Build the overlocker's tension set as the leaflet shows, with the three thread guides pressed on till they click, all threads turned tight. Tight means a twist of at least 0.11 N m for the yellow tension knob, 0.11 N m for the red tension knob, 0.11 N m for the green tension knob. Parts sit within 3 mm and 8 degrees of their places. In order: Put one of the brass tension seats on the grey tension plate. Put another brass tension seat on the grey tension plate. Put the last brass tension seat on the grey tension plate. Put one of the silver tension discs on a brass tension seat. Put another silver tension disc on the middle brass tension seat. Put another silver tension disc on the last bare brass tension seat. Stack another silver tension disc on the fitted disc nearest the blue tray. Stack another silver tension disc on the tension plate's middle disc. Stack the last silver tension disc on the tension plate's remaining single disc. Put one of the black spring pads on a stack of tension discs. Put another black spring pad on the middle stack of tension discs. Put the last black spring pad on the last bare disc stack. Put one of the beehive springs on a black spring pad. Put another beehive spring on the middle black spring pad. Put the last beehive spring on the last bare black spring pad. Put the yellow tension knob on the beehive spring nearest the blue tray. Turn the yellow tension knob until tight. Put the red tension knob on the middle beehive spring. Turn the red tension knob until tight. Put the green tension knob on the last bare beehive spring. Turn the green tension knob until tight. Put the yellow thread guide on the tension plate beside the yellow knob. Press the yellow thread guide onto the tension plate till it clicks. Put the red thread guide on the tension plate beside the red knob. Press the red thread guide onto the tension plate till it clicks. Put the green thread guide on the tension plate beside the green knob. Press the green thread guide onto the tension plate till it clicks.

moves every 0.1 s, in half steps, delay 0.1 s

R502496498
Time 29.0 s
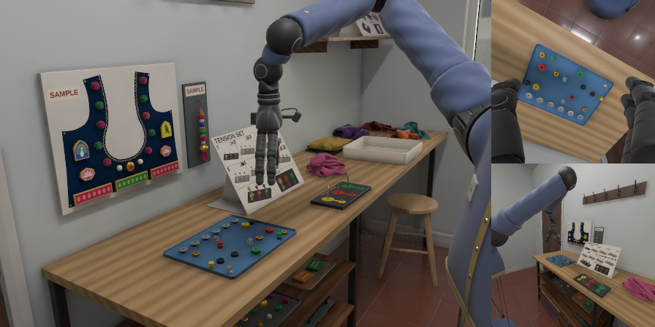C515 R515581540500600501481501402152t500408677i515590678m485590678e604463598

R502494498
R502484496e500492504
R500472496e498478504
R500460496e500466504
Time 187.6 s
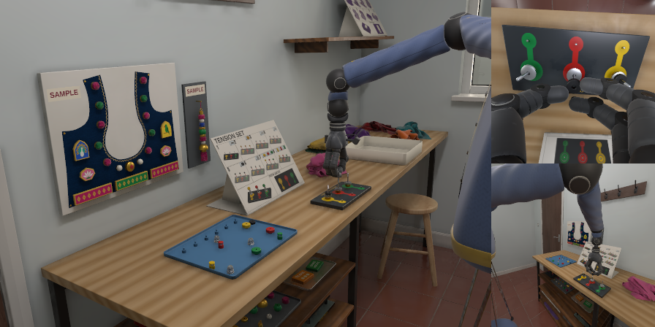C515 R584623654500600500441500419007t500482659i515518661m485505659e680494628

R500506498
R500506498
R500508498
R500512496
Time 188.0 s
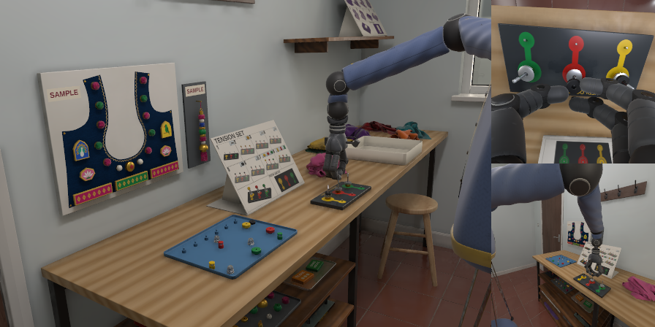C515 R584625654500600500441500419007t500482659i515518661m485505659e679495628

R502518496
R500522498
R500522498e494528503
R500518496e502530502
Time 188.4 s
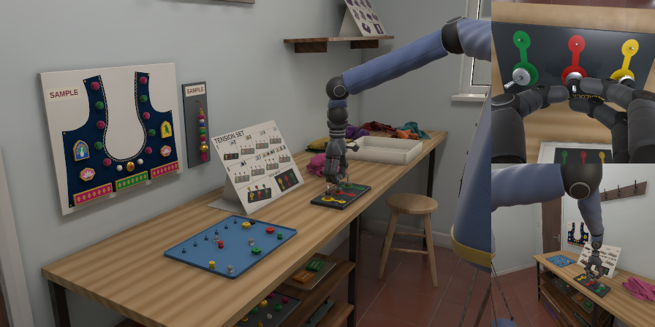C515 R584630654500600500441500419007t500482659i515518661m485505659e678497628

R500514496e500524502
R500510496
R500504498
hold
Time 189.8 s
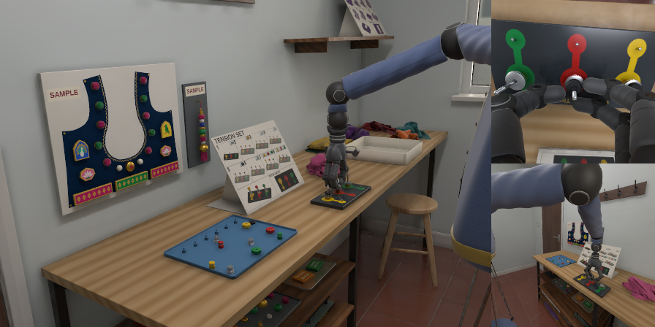C515 R584634654500600500441500419019t500477659i515524661m485512659e679501629

Rm500507501
hold
R500490496
R500478496
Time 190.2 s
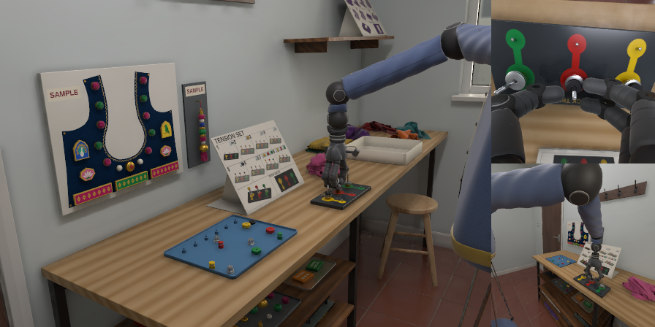C515 R584634654500600500441500419023t500476658i515522660m485521660e679501629

R500464498
R500450498
R498444496500498500500
R489450489500494500500
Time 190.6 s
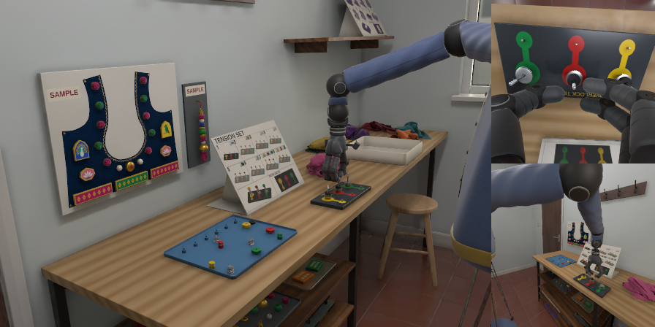C515 R584626654500600500441500419023t500476658i515522660m485521660e681499628

R476462480500488498500
R459474467500480498500e458484503
R443480455500472500500e448482502
R430486446500462500500e438484501
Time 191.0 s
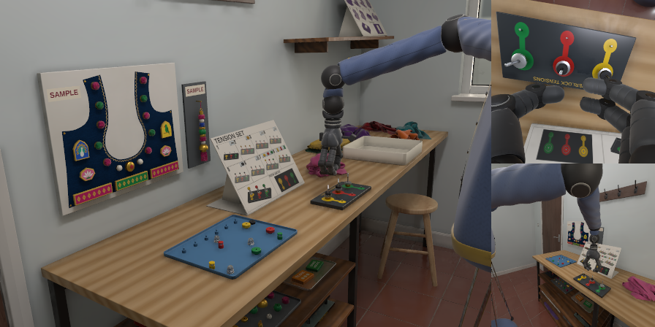C515 R577619649500600500451500413023t500476658i515522660m485521660e677495628

R425490440500452500500e426488500
R419492435500446500500
R417496435500442500500
R419498435498438500500
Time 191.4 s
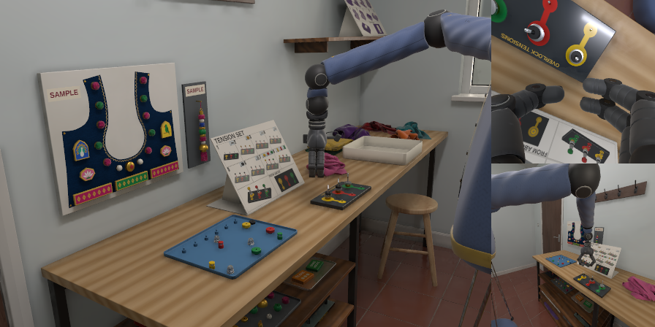C515 R560617636500600501487501401023t500476658i515522660m485521660e662491628

R419496435498434500500e411484489
R417496435500432500500
R417496435500432502500
R419498435500432502500
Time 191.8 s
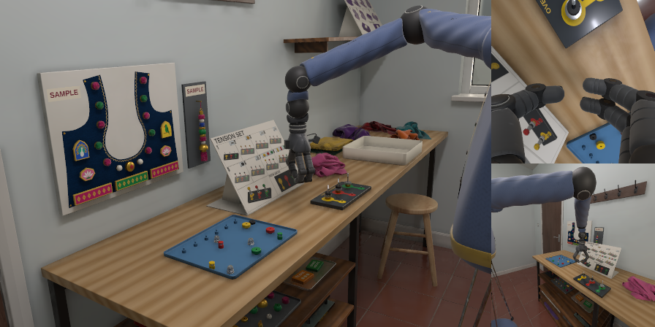C515 R541617622501600500537500407023t500476658i515522660m485521660e642487625

R419496435500434502500e410488475
R417498435500436500500e406488470
R417502435500438500500e408494468
R419510435500440502500e410500467
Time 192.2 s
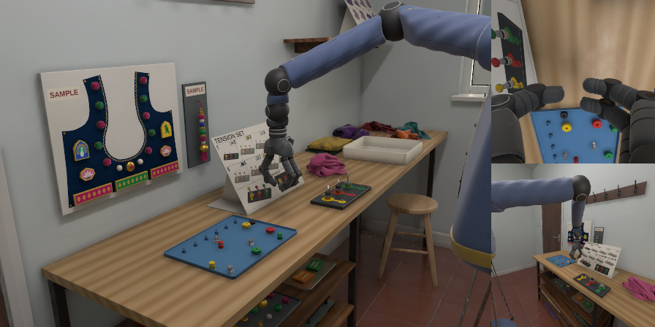C515 R525618610501600500573500432023t500476658i515522660m485521660e622484620

R423518439500446502500e415506465
R430526444500454500500
R442534453500462500500
R459540467500472502500
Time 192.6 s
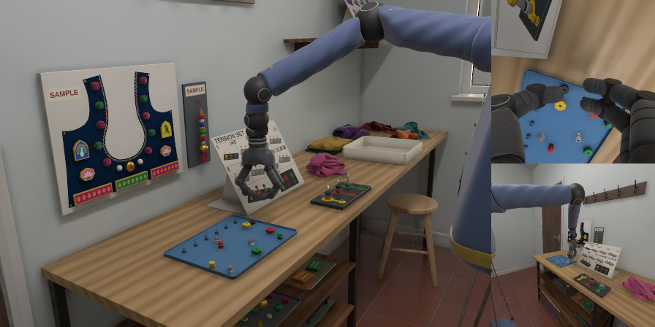C515 R508622597501600500595499467023t500476658i515522660m485521660e603485611

R476540478500482502500
R489532489500488502500
R498522494
hold
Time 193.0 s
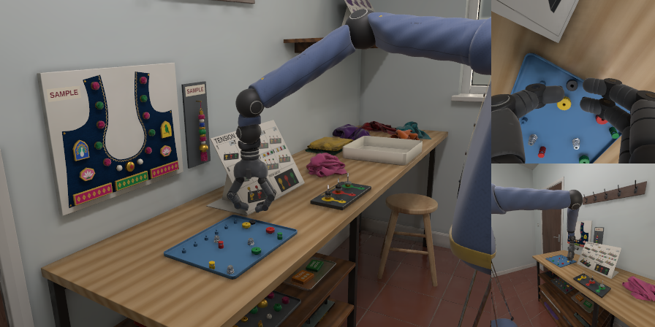C515 R502632592501600500599499484022t500476658i515522660m485521660e594490608

hold
hold
hold
R500518498
R500536498
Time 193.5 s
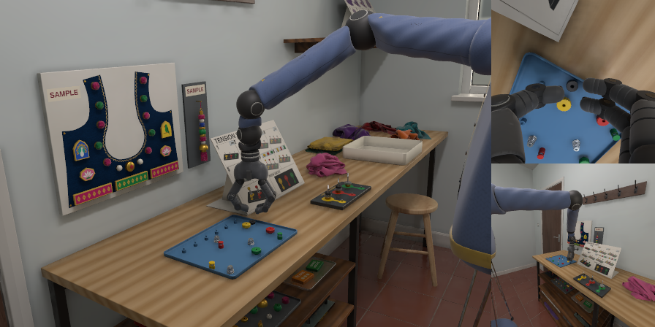C515 R502632592500600500599500484022t500476658i515522660m485521660e594491608

R500540496
R500530498e486522495
R500516496
hold
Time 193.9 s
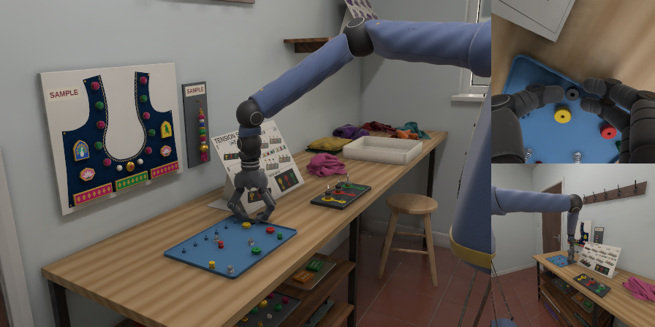C515 R502641592500600500599499484022t500476658i515522660m485521660e592496607

hold
hold
Rt500505500i500496500m500496500
Rt500506500i500495500m500495500
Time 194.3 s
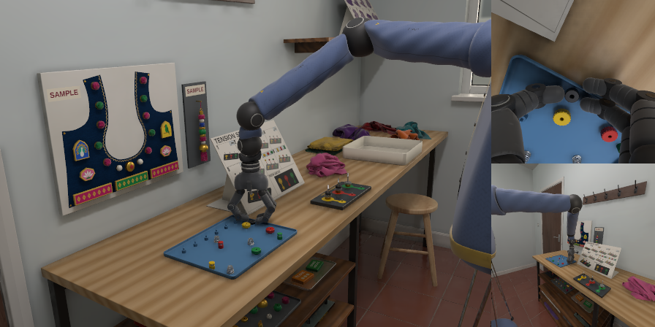C515 R502641592500600500599500484022t500477658i515522660m485521660e592496607

Ri500495500m500495500
Rt500503500i500495500m500495500
Rt500498500i500495500m500500499
Ri500495500m500500499
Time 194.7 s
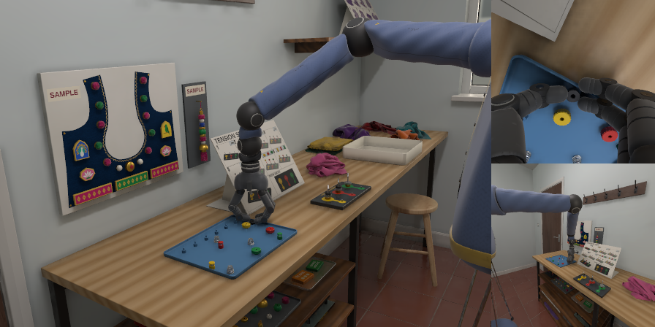C515 R502641592500600500599500484013t500481659i515516660m485518661e592496607

R500498498i500495500
Ri500495500
Ri500495500
Rt500502499i500499499m500499499
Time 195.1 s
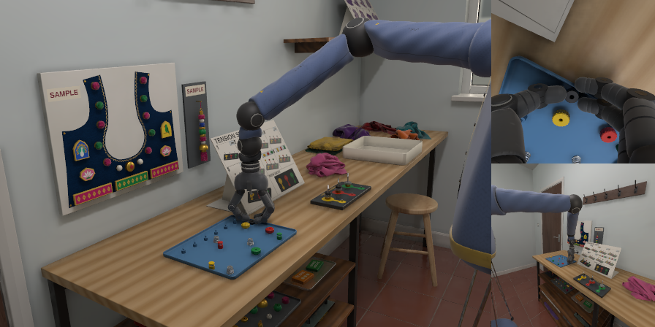C515 R502641592500600500599500484012t500479659i515511661m485518660e592496607

Rt500504499i500499499m500497499
Rt500504499i500499499
hold
hold
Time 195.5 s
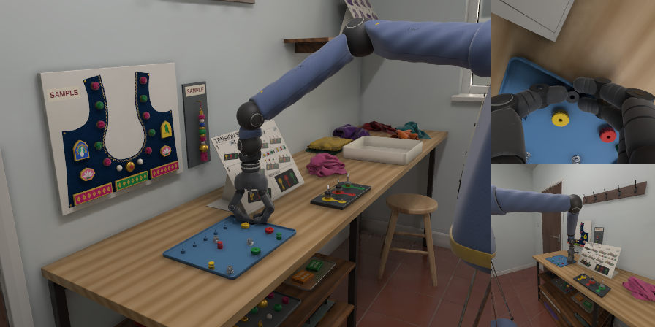C515 R502641592500600500599500484010t500481659i515510660m485517660e592496607

R500496498m500496499
R500486498
R500474498
R502462498t500503499
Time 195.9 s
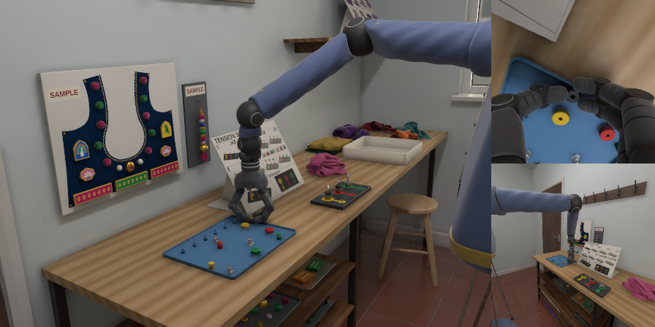C515 R502640592500600500599500484009t500481659i515509660m485517661e592495607

R504452498500506500500
R513440507500514500500
R528438520500520500500
R547444536500528500500
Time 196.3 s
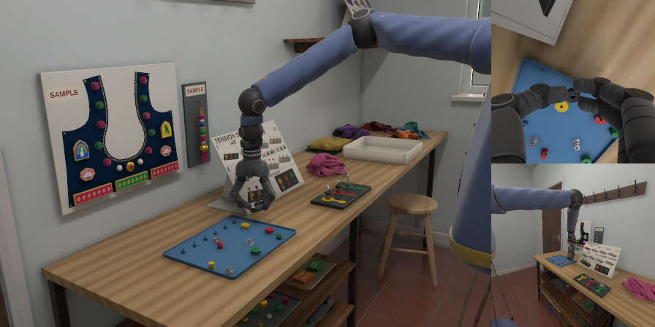C515 R504629594500600500597500477009t500481659i515509660m485518661e596490609

R564456549500534498500e566482529
R575470558500540498500e576490532
R579482559500544500500e581504535
R581492561500548500500e585514535
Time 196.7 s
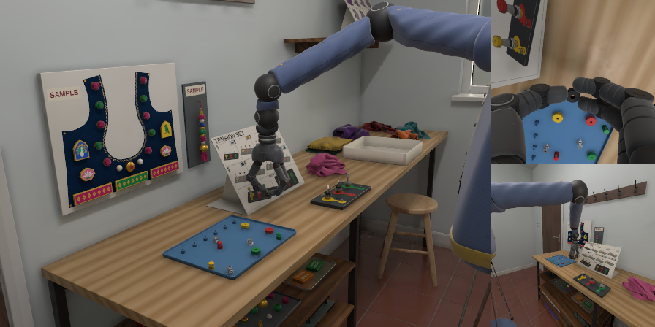C515 R518621605500600500587500451009t500481659i515509660m485518661e612485616

R581494561500552498500e584516531
R581496561500554498500e582518527
R581498561500554498500e580516523
R581496561500556500500e583518521
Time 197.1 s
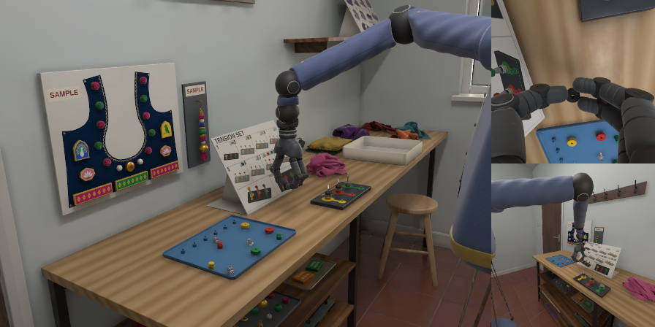C515 R536620619500600500561500421009t500481659i515509660m485518661e632487623

R581496561502556500500e581514517
R581496561502556498500
R581498561500556498500
R579498561500556500500
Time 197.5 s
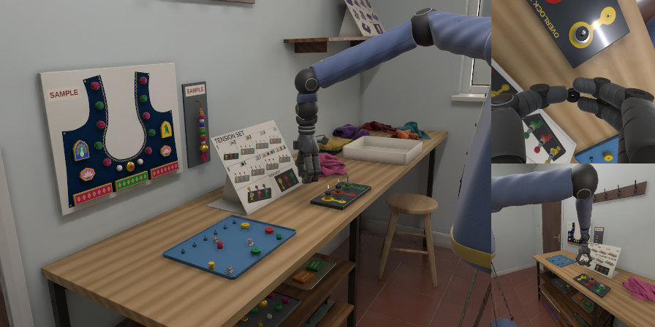C515 R554620634500600500522500402009t500481659i515509660m485518661e651490627

R581496563500554500500e572520506
R581496563500552498500e570510502
R579496561502550500500
R579496559502546500500
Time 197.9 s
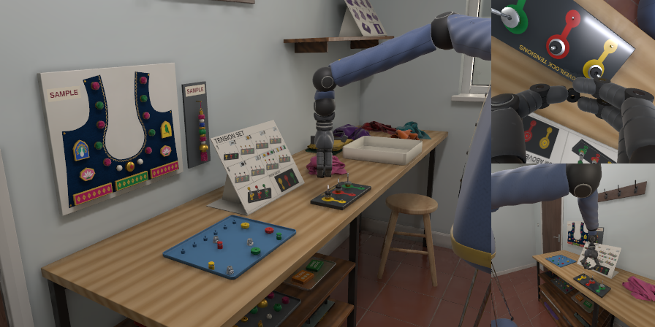C515 R572620648500600500481500402009t500481659i515509660m485518661e669493628

R581496561500544498500
R577498559500538498500e552512496
R570498552500532500500e545508496
R559498543502524500500
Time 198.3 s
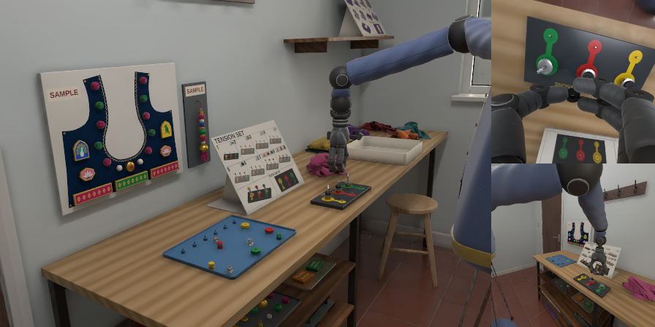C515 R590620662500600500451500413009t500481659i515509660m485518661e684496627

R547500534502516498500
R534502525500512498500
R521504514
R510504505502502500500
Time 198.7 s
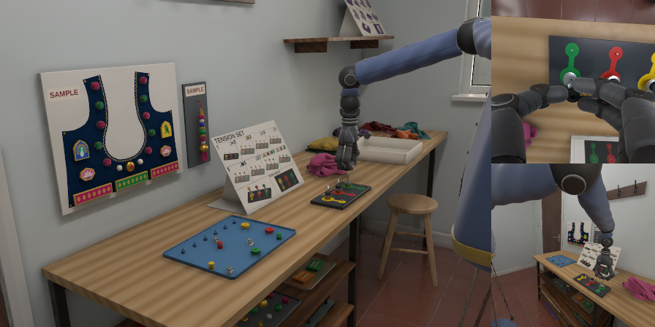C515 R599621669500600499441499419009t500481659i515509660m485518661e691498627

Rt500502499m500495497
hold
hold
hold
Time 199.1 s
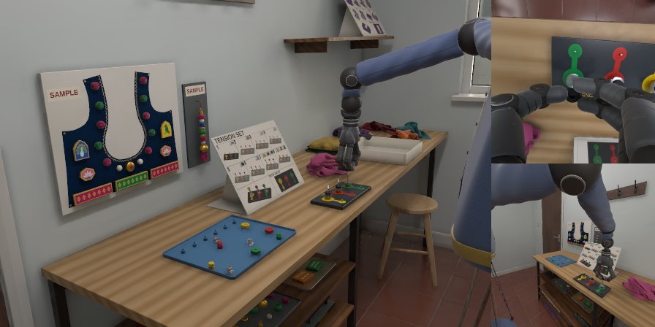C515 R600622670500600500441500420009t500481659i515509660m485517660e692498626

hold
R500496496
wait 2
R500500496
R500504494
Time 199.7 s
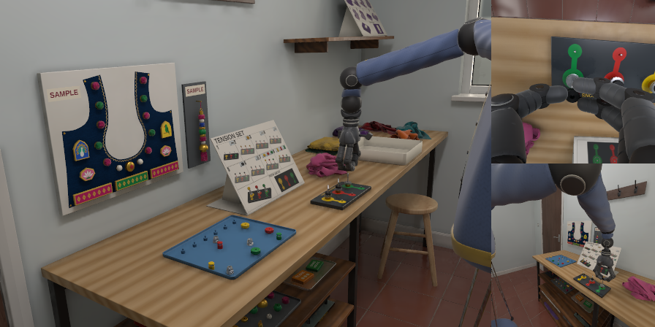C515 R600622669500600500441500419009t500481659i515509660m485517660e692498626

R500506494
R500506496
R500506498
R500506498
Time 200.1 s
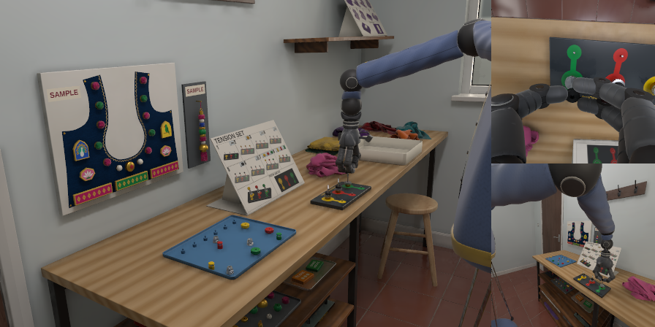C515 R600624669500600500441500419009t500481659i515509660m485517660e692499626

R500510498
R500514496
R500520496
R500522498
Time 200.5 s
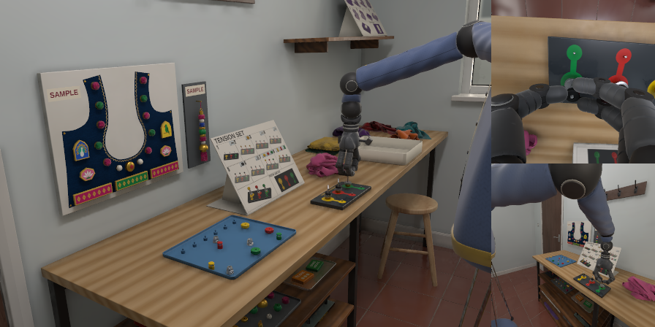C515 R600628669500600500441500419009t500481659i515509660m485517660e691500627

R500520498500500500500
R500516496e484502503
R500512496e484504503
R500506496
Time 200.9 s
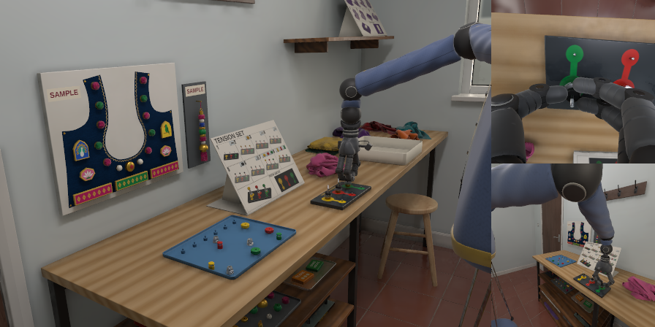C515 R600633669500600500441500419009t500481659i515509660m485517660e690501627

hold
hold
hold
Rt500502499m500498499
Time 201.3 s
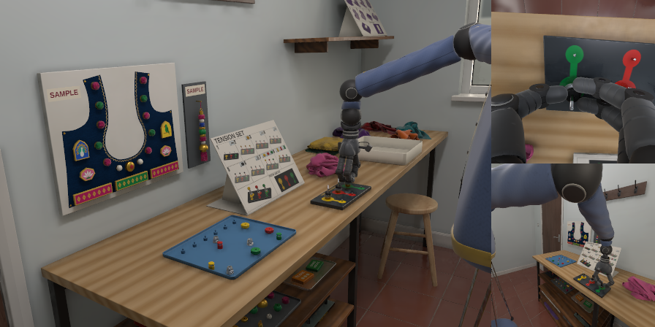C515 R600634669500600500441500419009t500481659i515509660m485517660e689502627

Rt500500499m500499500
Rt500498500i500502500m500502500
Rt500497500i500503500m500503500
Rt500495500i500507500m500506500
Rt500497500i500511500m500504500
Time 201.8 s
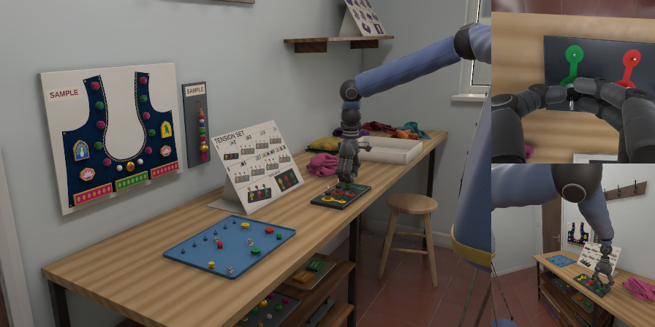C515 R600634669500600500441500419012t500479659i515510660m485518660e689502627

Rm500502500
hold
hold
Rt500501500
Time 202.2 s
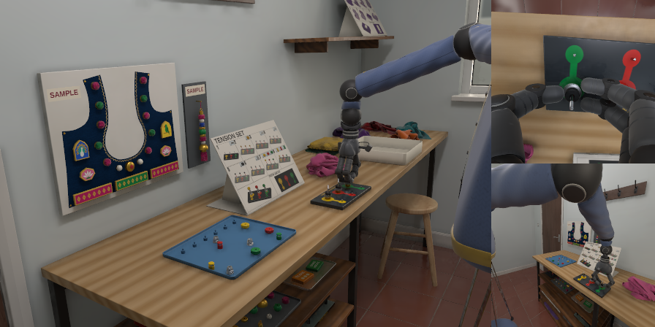C515 R600634669500600500441500419022t500476659i515520660m485522660e689502627

R500490498
R500476498
R500458498
R500444496
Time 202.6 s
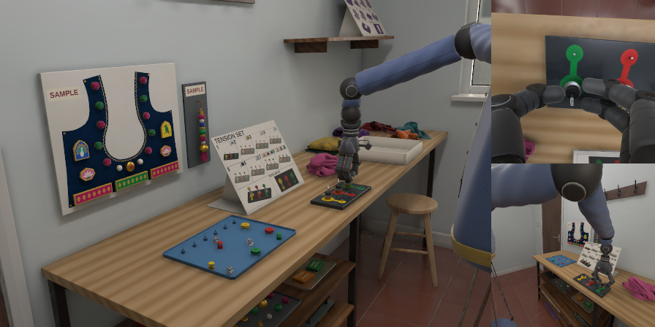C515 R600631669500600500441500419022t500477659i515521660m485522660e690501627

R497444492
R489454483
R474464470e480488502
R462474455e472486504
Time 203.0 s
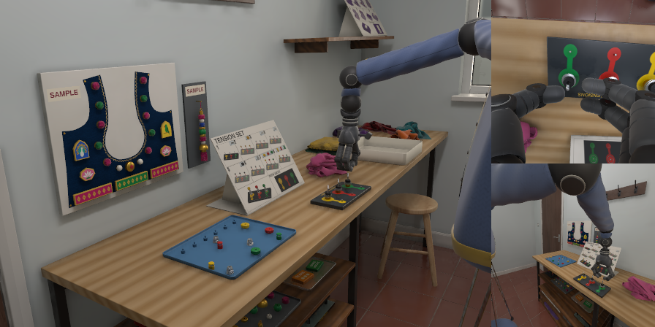C515 R598620667499600500441500419022t500477659i515521660m485522660e692498626

R449482440e463490505
R438488427e453494506
R432492418e451496506
R431494416e445496506
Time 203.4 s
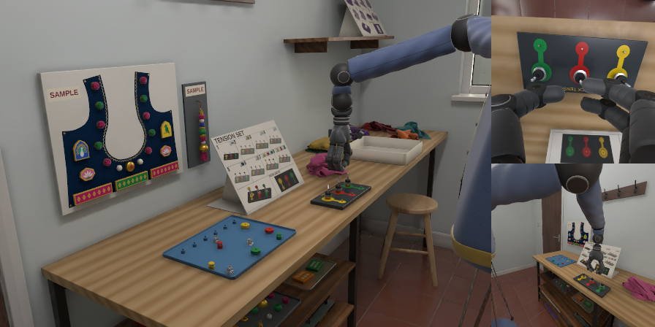C515 R586617653500600501441501419022t500477659i515521660m485522660e686495627

R433496416
R431498416
R430498418
R430498418e432500502
